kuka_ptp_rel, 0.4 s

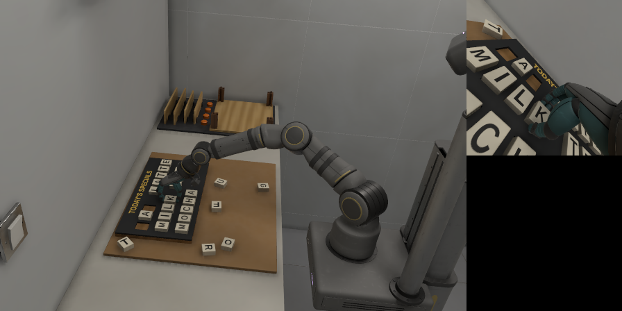R joints 46 63 42 66 -36 28 -8, 641 -191 42, 0 0 -100, 100 0 0, 34, tips 14 14 104, 18 61 105, 4 62 105. Torso joints 574. Base. Camera 389 966 939, 3 -86 -52, -99 -8 6

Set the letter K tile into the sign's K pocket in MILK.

PTP_REL {A1 0.00, A2 0.03, A3 0.02, A4 -0.08, A5 0.04, A6 0.06, A7 -0.07}
GRIP(38.7)
SET_thumb({thumb_x -1.9, thumb_y -23.4, thumb_z 5.5})
SET_index({index_x 0.9, index_y 16.3, index_z 3.5})
SET_middle({middle_x 0.0, middle_y 10.2, middle_z 2.4})
